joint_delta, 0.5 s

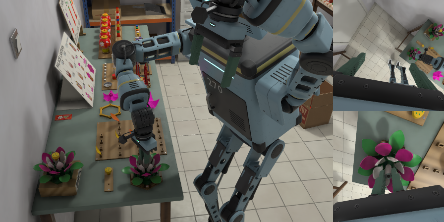R joints 106 19 -112 100 -96 68 -104, 431 -59 96, 0 0 -100, 11 -99 0, 16. L joints -6 147 60 62 127 -113 25, 445 318 688, 21 0 -98, 0 -100 0, 110. Torso joints 471. Base. Camera 898 867 1084, -42 -69 -59, -85 52 0

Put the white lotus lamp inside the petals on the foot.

R479494488487474483504515 B500500500
